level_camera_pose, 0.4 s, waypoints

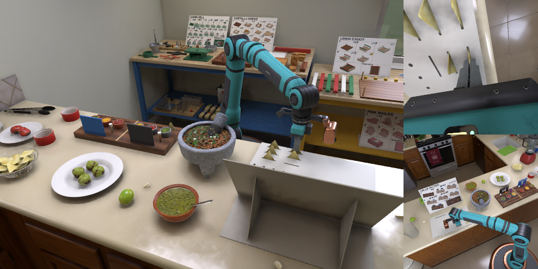R 352 696 971, 0 100 0, 45 0 89, 1. Base. Camera 738, -3 54 84, 100 5 0
R588674493500600500545500589001 B500500500

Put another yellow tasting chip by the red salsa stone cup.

R588672493500600500545500589000
